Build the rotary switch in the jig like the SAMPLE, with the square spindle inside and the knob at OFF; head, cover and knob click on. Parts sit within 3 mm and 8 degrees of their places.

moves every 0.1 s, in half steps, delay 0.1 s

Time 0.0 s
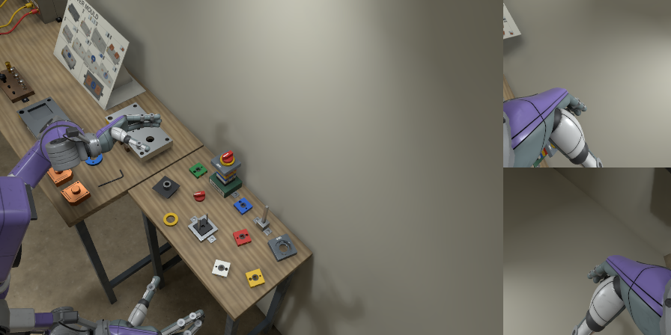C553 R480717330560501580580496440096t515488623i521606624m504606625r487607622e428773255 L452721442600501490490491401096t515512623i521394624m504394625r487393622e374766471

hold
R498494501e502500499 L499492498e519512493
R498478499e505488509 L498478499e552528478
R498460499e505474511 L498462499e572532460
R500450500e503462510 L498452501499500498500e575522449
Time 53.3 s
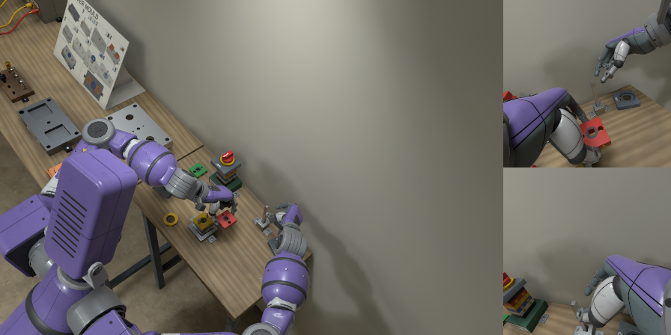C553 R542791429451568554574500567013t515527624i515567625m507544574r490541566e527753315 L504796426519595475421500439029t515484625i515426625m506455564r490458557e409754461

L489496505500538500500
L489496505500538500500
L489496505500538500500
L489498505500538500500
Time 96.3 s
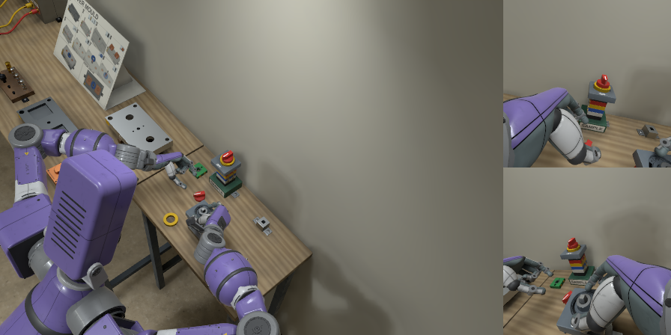C553 R488794427451569554573499568029t519516624i517577625m506544574r490540566e525745319 L473795458562571467452500412028t515483624i515424625m507456574r490459566e357763460

R496510501t490499500i495503500
R496494501t490496500i495505500
R499476502t490495500i496506500
R500468500t493492500i498507500
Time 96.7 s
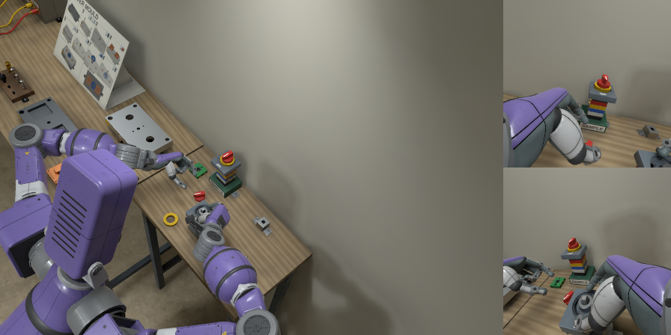C553 R487793427451569553573500568032t512515625i513580626m506544574r490540566e525743319 L473795459562571467453500412028t515483624i515424625m507456574r490459566e356763460

Rt502491500i501507500
R498494501t506488500i502511500
Rt506490500e498492501
Rt504494500
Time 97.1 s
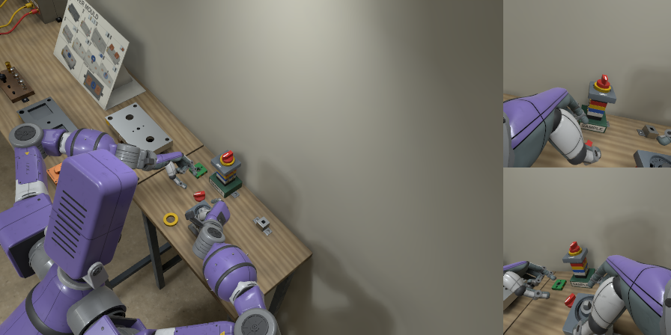C553 R487789427451570553573500568049t512503625i514591626m506544574r490540566e524740319 L473795459562571467452500412028t515483624i515424625m507456574r490459566e356763460

hold
R501506498t501496500i501504500
R500516494
R500522494
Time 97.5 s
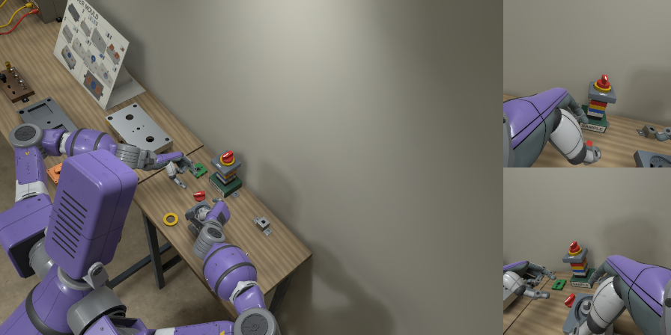C553 R487790427451570553573500568057t515498625i515596626m506544574r490540566e524739319 L473795459562571467452500412028t515483624i515424625m507456574r490459566e357764460

R501524496
R502526499
R500522500
R500518500
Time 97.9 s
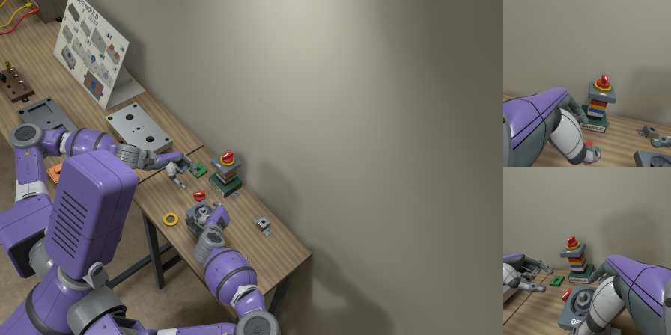C553 R487795426451570552573500568060t515496625i515598626m506544574r490540566e525744319 L473795459562571467452500412028t515483624i515424625m507456574r490459566e357764460

R500512500
R500508500
hold
hold
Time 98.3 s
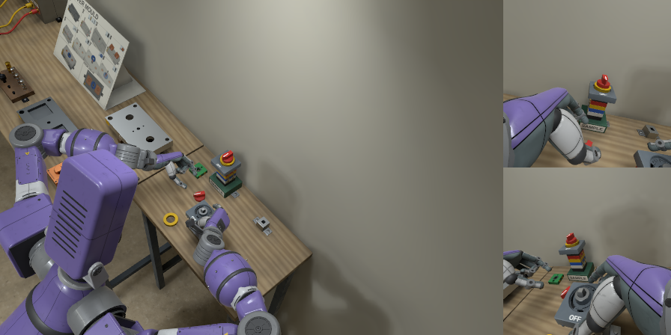C553 R487798426451570553573500568060t515496625i515598626m506544574r490540566e526746319 L473795459562571467452500412028t515483624i515424625m507456574r490459566e357764460

hold
Rt500504500i500496500
Rt500510500i500490500
Rt500510500i500490500
Rt500509499i500491499
Rt500501500i500498500m500500499r500500499
Rt500509501i500490501m500500497r500500497
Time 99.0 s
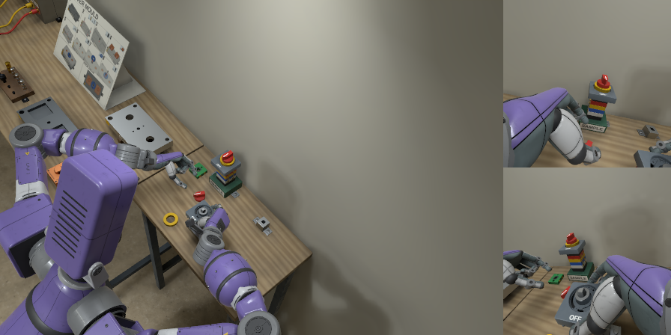C553 R487798426451570552573500568049t515503624i515590625m506544574r490540566e526746319 L473795459562571467452500412028t515483624i515424625m507456574r490459566e357764460

R502500499t501518501i501482501
Rm500500497r500500497
R500498500t501521499i501480499m500500497r500500497
R500496500m500500497r500500497
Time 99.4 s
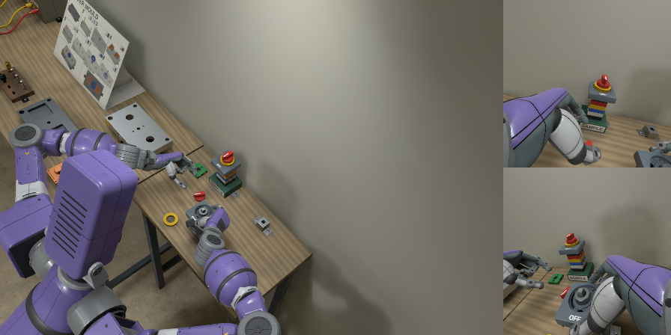C553 R487798426451570553573500568048t515504625i515589626m506544571r490540563e526746319 L473795459562571467452500412028t515483624i515424625m507456574r490459566e357764460

R500492500m500500497r500500497
R500490500m500500497r500500497
R500490500
Rt502520499m500500497r500501498
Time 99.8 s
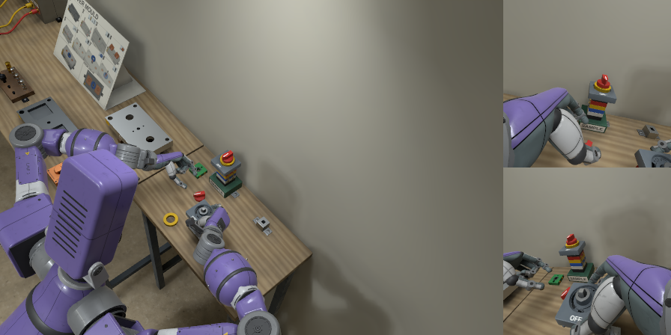C553 R487797426451570552573500568047t514504625i515589626m506544567r490540559e525745319 L473795459562571467452500412028t515483624i515424625m507456574r490459566e357764460

hold
Rm500500497r500501498
hold
hold
R500502500t503520499m500501499r500502499
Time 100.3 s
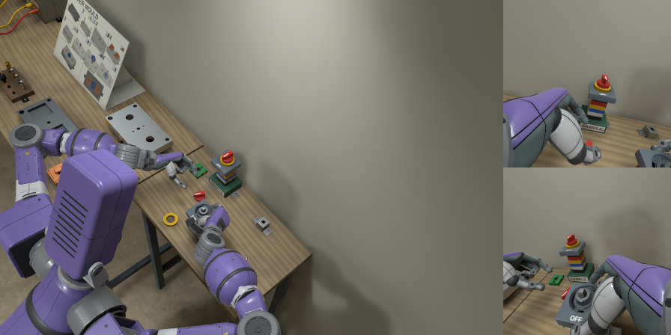C553 R487796426451570552573501568047t514504625i515589626m506544563r490541556e525745319 L473795459562571467452500412028t515483624i515424625m507456574r490459566e357764460

R500504500
R499504498
R499502498t501510500i501490500r500499500
Rt499500500i500499500m500499500
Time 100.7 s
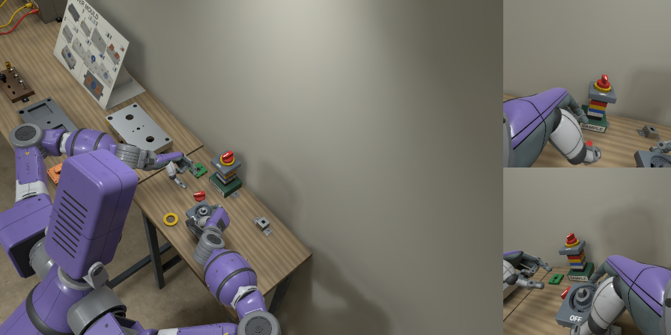C553 R487797426451570552573501568048t514504625i515589626m506545563r490543555e525746319 L473795459562571467452500412028t515483624i515424625m507456574r490459566e357764460

Rt500499500i500501500
Rt500499500i500501500
R502500499t500498500i500502500
Rt500497500i500502500e498490501
Rt500493500i500507500m500500505r500499504
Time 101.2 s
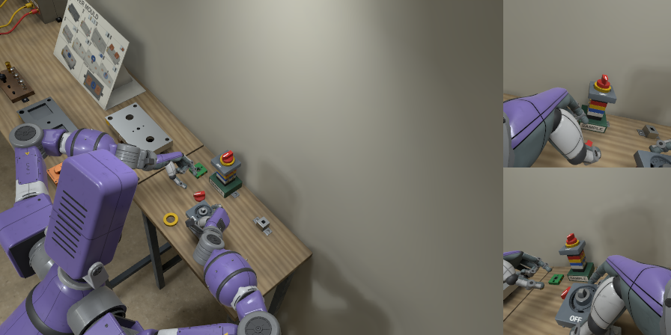C553 R487797426451570553573500568052t514501624i514592626m506544563r490542556e526746319 L473795459562571467452500412028t515483624i515424625m507456574r490459566e357764460

Rt501494500m500499507r500498506
Rm500499507r500498506
Ri501501500m500500506r500499506
Rm500501505
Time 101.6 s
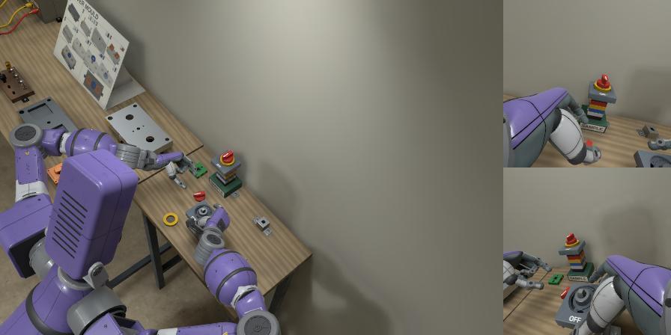C553 R488797426451570553573500568061t515494624i514599626m506543570r490540562e525745319 L473795459562571467452500412028t515483624i515424625m507456574r490459566e357764460

Rr500501503
hold
Rr500500501
hold
R503488495 L493500496500502500500t500505500i500495500
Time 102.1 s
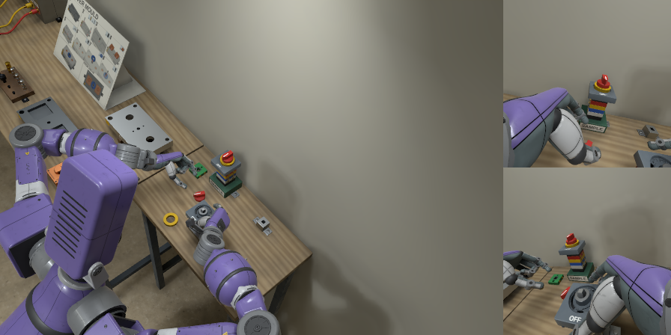C553 R488797426451570553573500568062t515494624i515599626m506544574r490540566e525745319 L473795459562571467452500412028t515483624i515424625m507456574r490459566e357764460

R510468489 L482498486500510500500t500510500i500490500
R521456476 L469502475501518502500t500509500
R532458458 L459514470503526503500
R546476440e492502417 L455528464503532505500
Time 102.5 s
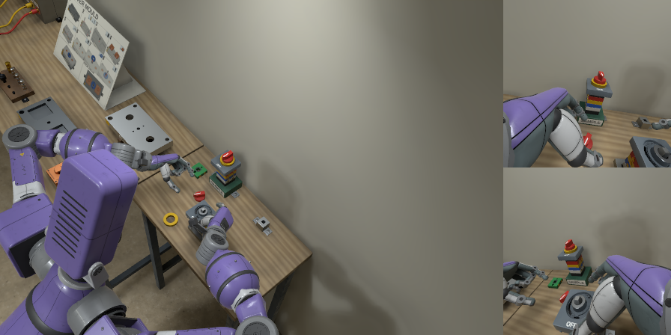C553 R491791423451570553574500568062t515494624i515599626m506544574r490540566e524741315 L468796455558572462445500417041t515492625i515415625m507456574r490459566e353763458

R554502432e495530404 L456536460503534505500
R556520429e491542405 L460544459503532503500
R550528433e486546417 L463550460503528503500
R541526444e484538434 L472548466503522503500
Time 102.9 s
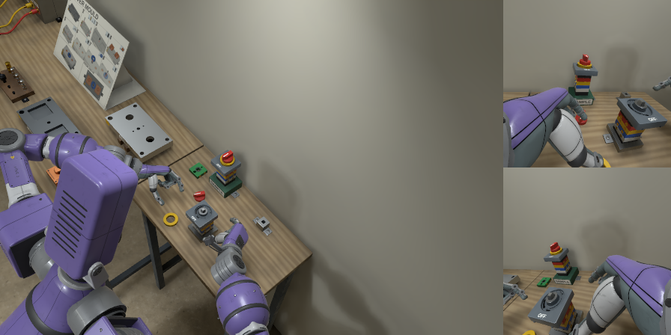C553 R502791408451569553574500568062t515494624i515599626m506544574r490540566e523745296 L459804446545575451426500432043t515493624i515414625m507456574r490459566e344763454

R530520459 L488540476501512502500
R521514476 L496528485501506502500
L500514492
R501502498
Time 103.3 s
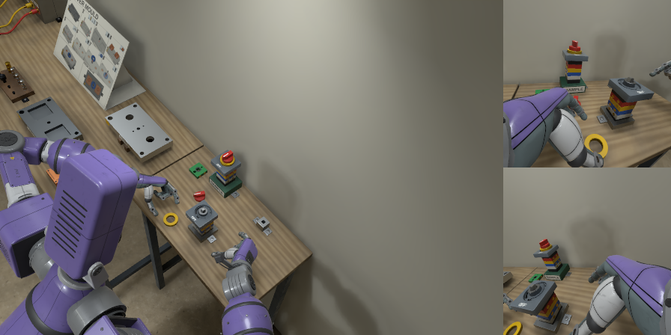C553 R508795400451569553573500568062t515494624i515599626m506544574r490540566e520751284 L456812441540576449421500439043t515493624i515414625m507456574r490459566e343764453

R500500500
hold
L504508499
L506522492
L509534487498502499500
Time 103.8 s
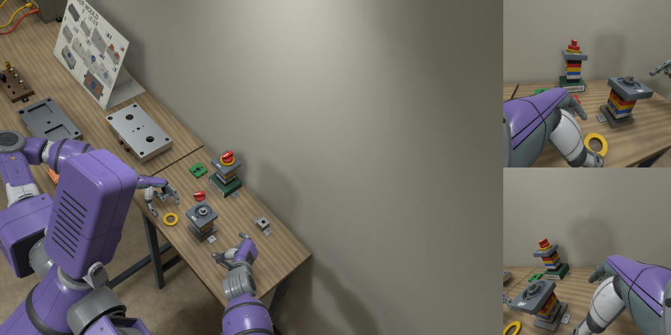C553 R508795400451570553573500568062t515494624i515599626m506544574r490540566e520751284 L456813441540576449421500439043t515493624i515414625m507456574r490459566e343765453

L511538487
L510534489
L508526490
L506518492
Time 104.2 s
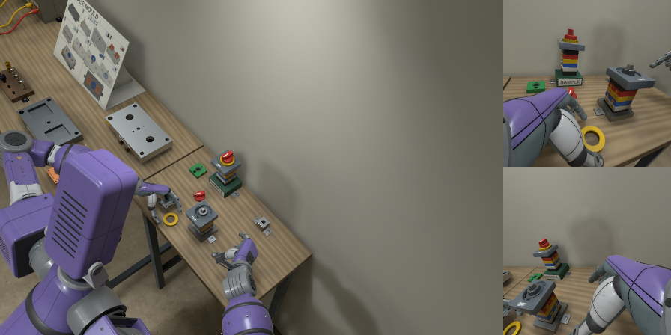C553 R508795400451570553573500568062t515494624i515599626m506544574r490540566e520751284 L458820438540575447420500439043t515493624i515414625m507456574r490459566e347767455

hold
hold
Lt500497500i500503500
Lt500491500i500508500
Lt500488500i500512500
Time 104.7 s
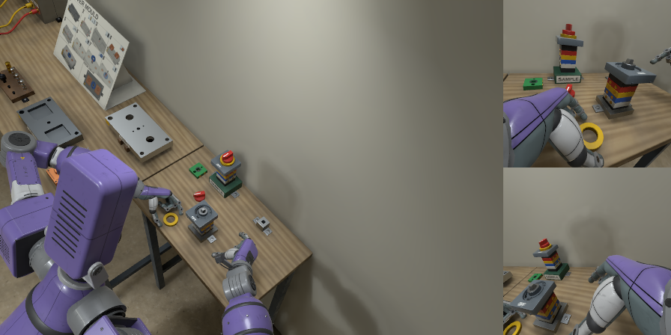C553 R508795400451570553573500568062t515494624i515599626m506544574r490540566e520751284 L459822437540575447421500439042t515492624i515414625m507456574r490459566e348768456

Lt500489500i500512500
Lt499491500i500505500
Lt499500500
Lt500496499i501507499m500500497r500500498
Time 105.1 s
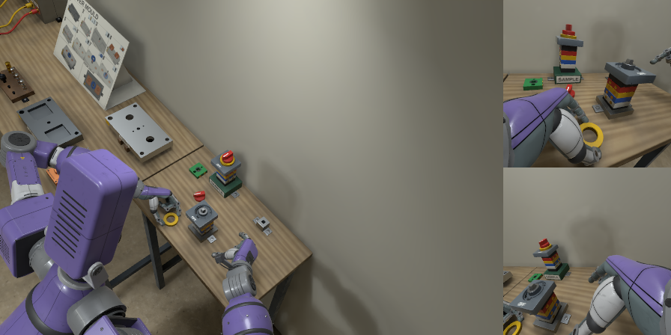C553 R508795400451570553573500568062t515494624i515599626m506544574r490540566e520751284 L459822437540575447421500439029t516483625i515423626m507456574r490459566e348768456

Lr500500497
L500498500t500492499i501509499m500500497
L500488500m500500497r500500497
L500476500
L500466500m500500497r500500497
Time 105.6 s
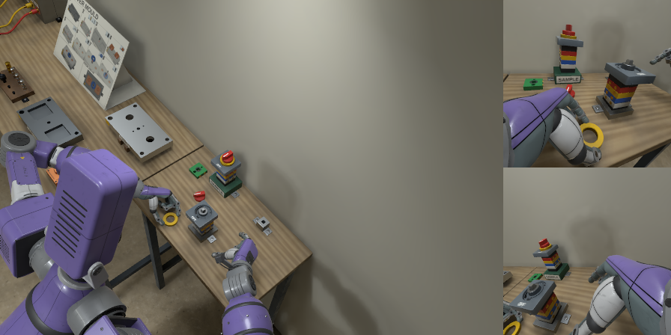C553 R508795400451570553573500568062t515494624i515599626m506544574r490540566e520751284 L459821437540575447421500439029t515484625i515424625m507456570r490459562e348768456

L500464500
L500478500m500500497r500499497
L500492500
hold
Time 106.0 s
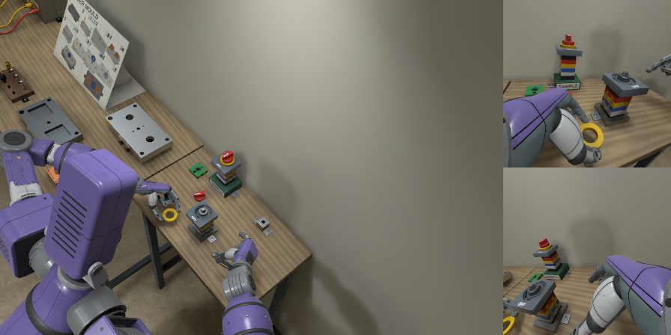C553 R508795400451570553573500568062t515494624i515599626m506544574r490540566e520751284 L459815437540575448421500439029t515484625i515424626m507456567r490459559e347766455

Lm500499498r500499499
L500496500
L500474500
L500448500
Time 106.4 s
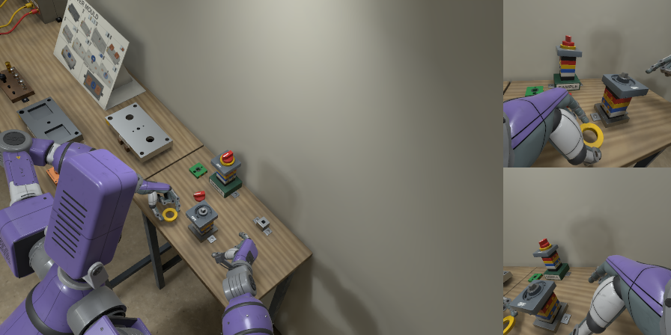C553 R508795400451570553573500568062t515494624i515599626m506544574r490540566e520751284 L459814437540575447421500439030t515484625i515424626m507455565r490458557e346766455

L504422499500502500500
L508406500500506500500
Re498500501 L518400497500512500500e520474511
L528402495500520500500
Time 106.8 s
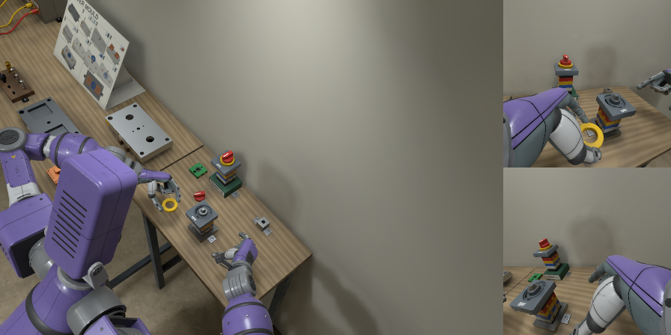C553 R508795400451570553573500568062t515494624i515599626m506544574r490540566e520751284 L460796437539575446419500442030t515484625i515424626m507455564r490458557e346763455

L545416490500528500500
L558434485498534501500
L568456482498536501500
L570476483498536499500
